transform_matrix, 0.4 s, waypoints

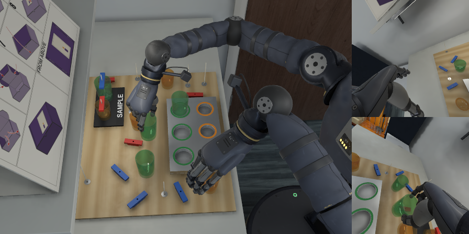R 533 -413 134, 1 -1 -100, 82 57 0, 32, tips 15 16 125, 15 81 126, 6 44 64, -10 41 57, -22 41 51. L 505 -84 344, 0 0 -100, -100 0 0, 96, tips 15 12 123, 21 -106 124, 4 -106 125, -13 -107 122, -28 -104 102. Camera 771 259 1140, -26 -52 -81, -89 45 0
right matrix: -0.570 0.821 0.006 0.533 0.821 0.570 -0.009 -0.413 -0.011 0.000 -1.000 0.134; gripper: 0.032; thumb: 0.015 0.016 0.125; index: 0.015 0.081 0.126; middle: 0.006 0.044 0.064; ring: -0.010 0.041 0.057; little: -0.022 0.041 0.051
left matrix: 0.000 -1.000 -0.002 0.505 -1.000 0.000 0.000 -0.084 0.000 0.002 -1.000 0.344; gripper: 0.096; thumb: 0.015 0.012 0.123; index: 0.021 -0.106 0.124; middle: 0.004 -0.106 0.125; ring: -0.013 -0.107 0.122; little: -0.028 -0.104 0.102

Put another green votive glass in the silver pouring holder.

right matrix: -0.571 0.821 0.002 0.449 0.821 0.571 -0.002 -0.391 -0.003 0.000 -1.000 0.134; gripper: 0.017; thumb: 0.016 0.028 0.123; index: 0.016 0.068 0.125; middle: 0.006 0.045 0.063; ring: -0.010 0.042 0.056; little: -0.021 0.041 0.051
left matrix: 0.001 -1.000 0.000 0.504 -1.000 -0.001 0.000 -0.083 0.000 0.000 -1.000 0.344
